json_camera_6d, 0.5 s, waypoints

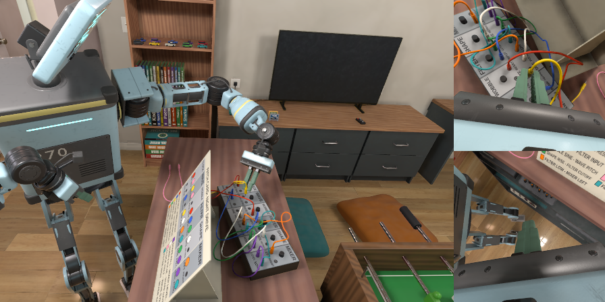R -415 137 824, 28 50 82, 77 39 -50, 0. L 73 130 993, -38 92 -13, -87 -31 38, 8. Base. Camera 781, 7 -83 -55
{"right": {"position": [-0.415, 0.137, 0.824], "rotation": [0.573, -0.771, 0.278, 0.772, 0.393, -0.499], "gripper": 0.000}, "left": {"position": [0.073, 0.130, 0.993], "rotation": [-0.306, -0.256, -0.917, -0.874, -0.307, 0.377], "gripper": 0.008}, "base": [0.000, 0.000, 0.000]}

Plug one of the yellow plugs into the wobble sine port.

{"right": {"position": [-0.415, 0.136, 0.824], "rotation": [0.571, -0.773, 0.276, 0.775, 0.396, -0.493], "gripper": 0.000}, "left": {"position": [0.046, 0.170, 0.994], "rotation": [-0.290, -0.244, -0.925, -0.885, -0.300, 0.356], "gripper": 0.000}, "base": [0.000, 0.000, 0.000]}
